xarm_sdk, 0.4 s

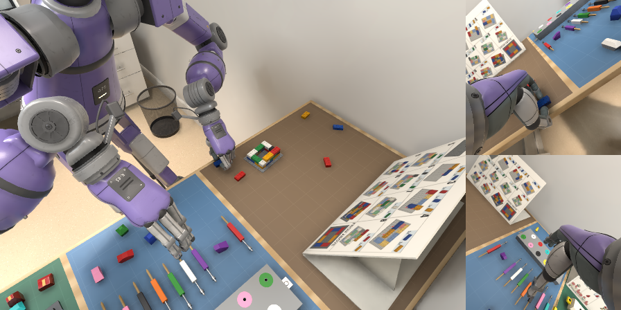R 419 -206 225, 0 0 -100, 100 0 0, 96, tips 15 -12 123, 21 106 124, 4 106 125, -13 107 122. L 318 108 -3, 0 0 -100, -92 39 0, 10, tips 18 -29 107, 18 -63 107, 7 -44 75, -10 -40 66. Base. Camera 658 -331 655, -37 55 -75, 85 52 -4
right.set_servo_cartesian([418.7, -205.9, 225.3, 180.0, 0.0, 90.0])
right.set_gripper_position(850)
right.move_thumb(14.9, -12.0, 123.1)
right.move_index(21.1, 105.6, 124.2)
right.move_middle(3.9, 106.3, 125.3)
right.move_ring(-12.6, 106.7, 121.6)
left.set_servo_cartesian([317.9, 107.6, -2.5, -180.0, -0.3, -113.0])
left.set_gripper_position(88)
left.move_thumb(17.7, -28.7, 106.5)
left.move_index(17.9, -63.4, 107.5)
left.move_middle(6.6, -43.9, 74.6)
left.move_ring(-9.8, -40.1, 65.6)
base.move(0.0, 0.0, 0.0)

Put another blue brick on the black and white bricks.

right.set_servo_cartesian([418.6, -205.9, 225.1, 180.0, 0.0, 90.0])
left.set_servo_cartesian([317.8, 107.6, -2.3, -180.0, -0.3, -112.9])
left.set_gripper_position(13)
left.move_thumb(17.7, -34.1, 106.6)
left.move_index(19.1, -55.4, 107.6)
left.move_middle(6.6, -43.9, 74.7)
left.move_ring(-9.9, -40.1, 65.7)
base.move(0.1, 0.0, 0.0)
